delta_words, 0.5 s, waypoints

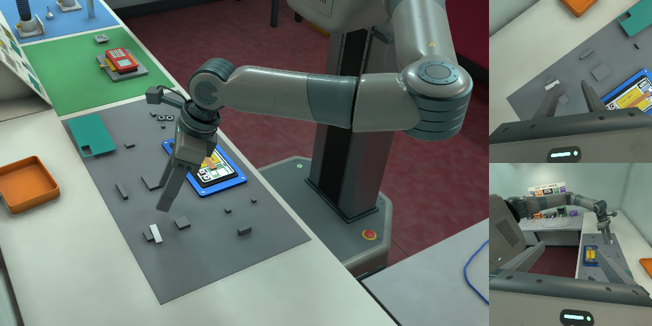R -165 412 1204, 64 37 -68, -77 27 -58, 128. L -124 697 754, -36 93 -1, -4 0 100, 55. Base. Camera 754, 2 63 77, 100 -4 0

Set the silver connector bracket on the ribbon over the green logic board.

R right 0 tipaway 0 L left 18 down 19 near 59 ccw 21 tipleft 1 B500500500
